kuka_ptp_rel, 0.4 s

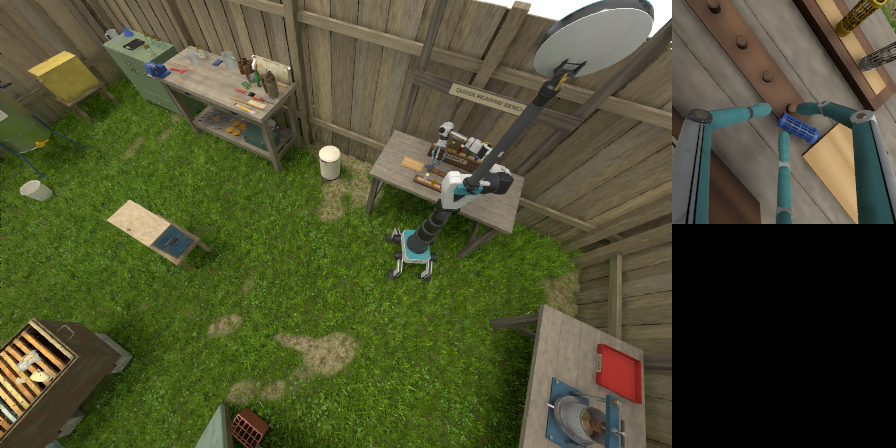R joints 71 16 -80 66 90 -102 -39, 565 -73 868, -42 1 -91, 3 100 0, 38, tips 0 -26 200, 21 12 199, -22 13 199. Torso joints 427. Base. Camera -856 708 2446, 45 2 -89, 5 -100 0

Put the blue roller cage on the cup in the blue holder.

PTP_REL {A1 -1.97, A2 -1.65, A3 -0.68, A4 -3.70, A5 -1.79, A6 2.10, A7 -2.37}
